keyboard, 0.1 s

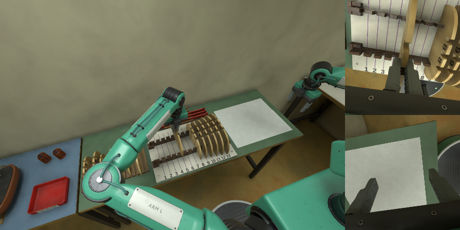R 641 666 619, 0 100 0, 30 0 -95, 82. L -21 645 465, 0 100 0, 95 0 30, 8. Base. Camera 1646, -4 76 65, 100 5 0

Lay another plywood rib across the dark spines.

L> d19 f4 w6 x1
